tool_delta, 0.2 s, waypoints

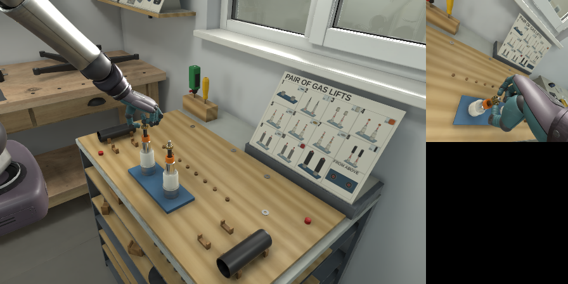R -187 435 779, -1 100 0, 94 1 34, 14, tips 18 27 107, 17 67 108, 6 44 71, -10 40 62, -21 39 56. Base. Camera 629, 2 52 85, 100 -5 0

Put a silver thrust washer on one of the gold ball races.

R500501498500500500499t500499500i500500500m500500503r500500502l500500502 B500500500
